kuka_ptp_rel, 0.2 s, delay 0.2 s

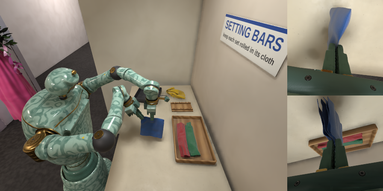R joints 114 7 -83 99 112 -123 136, 535 27 182, 54 -3 -84, 9 100 2, 4. L joints 133 -2 -123 53 -77 102 8, 600 19 180, -1 -1 -100, -8 -100 1, 3. Torso joints 226. Base. Camera 614 -609 786, -7 82 -57, 100 5 -5

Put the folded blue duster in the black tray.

R: PTP_REL {A1 0.04, A2 0.00, A3 -0.01, A4 0.05, A5 0.04, A6 -0.01, A7 0.05}
R: GRIP(3.2)
L: PTP_REL {A1 0.05, A2 0.05, A3 0.03, A4 0.13, A5 0.00, A6 -0.04, A7 0.08}
L: GRIP(1.6)
